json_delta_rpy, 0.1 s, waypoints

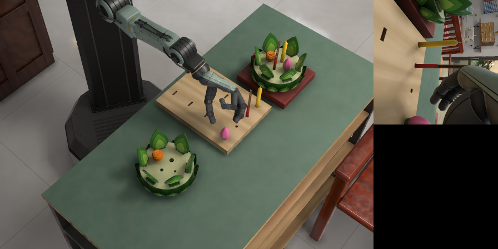R 602 298 95, 71 -13 -69, 18 98 0, 57, tips 20 18 149, 31 94 150, 8 94 150, -14 48 80. Base. Camera 1549 -83 1480, -56 15 -81, 27 96 -1

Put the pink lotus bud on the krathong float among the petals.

{"arm": {"position": {"x": 0.1, "y": 0.1, "z": -3.3}, "rotation": {"roll": 0.5, "pitch": 0.0, "yaw": -0.3}, "index": {"index_x": 0.0, "index_y": 0.1, "index_z": 0.0}, "middle": {"middle_x": -0.1, "middle_y": 0.2, "middle_z": 0.2}, "ring": {"ring_x": 0.0, "ring_y": 0.0, "ring_z": 0.1}}, "base": {"forward": 0.4, "left": 0.0, "turn_left": 0.0}}
